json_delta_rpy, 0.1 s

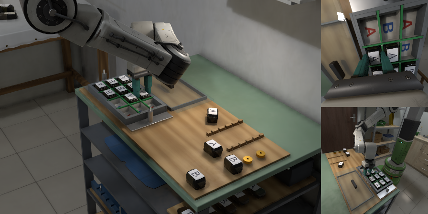R 712 314 55, 0 0 -100, -100 -10 0, 36. Base. Camera 73 -993 871, 41 75 -52, 88 -47 1

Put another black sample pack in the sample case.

{"arm": {"grip": 0.43}}
